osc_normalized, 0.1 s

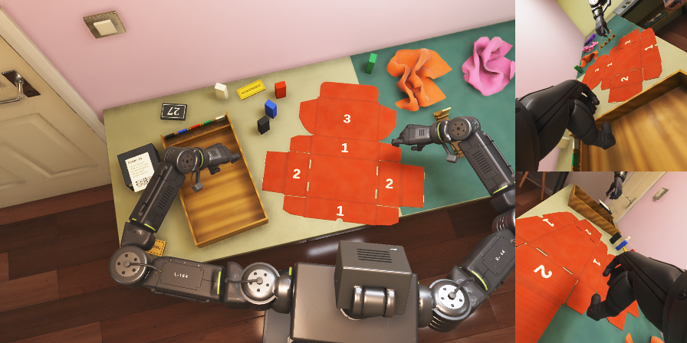R 548 -179 97, 1 14 -99, 6 99 14, 23, tips 14 15 90, 13 64 91, 5 37 62, -8 34 56, -18 33 50. L 421 355 156, 2 -8 -100, -56 82 -8, 23, tips 14 -15 90, 13 -64 91, 5 -37 62, -8 -34 55, -18 -33 50. Base. Camera 0 159 1448, 30 7 -95, 10 -99 -5

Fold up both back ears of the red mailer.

[0.005, -0.001, -0.024, 0.000, 0.000, 0.000, 0.44, 0.000, 0.000, 0.000, 0.000, 0.000, 0.000, 0.000, 0.000, 0.000, 0.000, 0.000, 0.000, 0.000, 0.000, 0.000, 0.084, -0.122, -0.016, -0.006, -0.007, -0.107, 0.43, 0.000, 0.000, 0.000, 0.000, 0.000, 0.000, 0.000, 0.000, 0.000, 0.000, 0.000, 0.000, 0.000, 0.000, 0.000, 0.000, 0.000, 0.000]
